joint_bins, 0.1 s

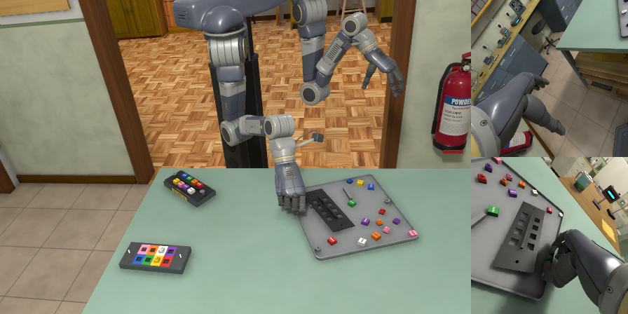R joints 54 -3 -37 115 -16 -78 22, 407 -334 4, 0 0 -100, 76 -65 0, 10, tips 18 29 106, 18 65 108, 7 44 74, -10 40 66, -21 39 60. L joints -23 12 26 138 -3 -111 -6, 371 201 138, 0 0 -100, -100 0 0, 96, tips 15 12 123, 21 -106 124, 4 -106 125, -13 -107 122, -28 -104 102. Torso joints 558. Base. Camera 940 -1014 775, -62 56 -55, 72 68 -12

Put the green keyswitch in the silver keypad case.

128 128 128 128 128 128 128 12 128 130 128 128 126 128 128 128 128 128 128 128 128 128 128 128 128 128 128 128 128 128 255 128 128 128 128 128 128 128 128 128 128 128 128 128 128 128 128 128 128 128
